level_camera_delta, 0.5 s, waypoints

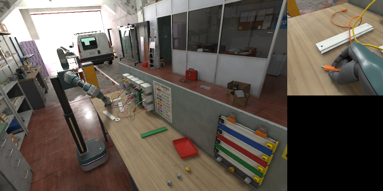R -606 887 1628, -55 81 21, 38 2 92, 2, tips 15 35 124, 16 59 125, 7 44 66, -10 40 58, -21 40 53. Base. Camera 1763, -5 44 90, 99 11 0

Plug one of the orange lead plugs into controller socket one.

R497479498501555500498t501506498i500495498m500500498r500503499l500501499 B500500500
